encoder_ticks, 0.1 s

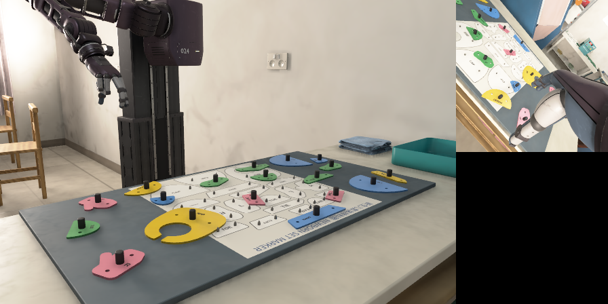R joints 60 122 -90 126 82 -23 9, 270 -441 236, 0 0 -100, 100 0 0, 81, tips 13 -11 103, 20 89 104, 5 90 105, -9 33 56, -18 32 50. Torso joints 766. Base. Camera 1115 -1005 333, -62 75 -23, 77 63 0
2727,3441,1021,3480,2979,1790,2146,81,13,-11,103,20,89,104,5,90,105,-9,33,56,-18,32,50,766,0,0,2048

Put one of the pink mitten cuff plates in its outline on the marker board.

2726,3445,1017,3479,2986,1795,2137,81,13,-10,103,20,89,104,5,90,105,-9,33,55,-18,32,51,766,45,26,2067
